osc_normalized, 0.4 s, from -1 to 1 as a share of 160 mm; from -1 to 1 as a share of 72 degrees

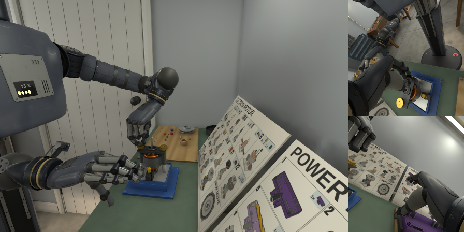R 413 -124 126, 76 11 -64, 65 -3 76, 96, tips 15 -12 123, 21 106 124, 4 106 125, -13 107 122, -28 104 102. L 388 80 138, 1 1 -100, 71 71 1, 5, tips 17 -37 124, 24 -60 126, 6 -54 123, -10 -40 66, -21 -39 60. Base. Camera 561 -421 372, -12 95 -28, 99 12 -1

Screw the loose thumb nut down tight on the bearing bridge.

[0.000, 0.000, 0.000, 0.000, 0.000, 0.000, -1.00, 0.000, 0.000, 0.000, 0.000, 0.000, 0.000, 0.000, 0.000, 0.000, 0.000, 0.000, 0.000, 0.000, 0.000, 0.000, 0.006, -0.007, 0.010, 0.000, -0.001, -0.666, 0.66, -0.003, 0.006, 0.002, 0.000, 0.000, 0.000, 0.000, -0.018, 0.000, 0.000, 0.000, 0.000, 0.000, 0.000, 0.000, 0.000, 0.000, 0.000]
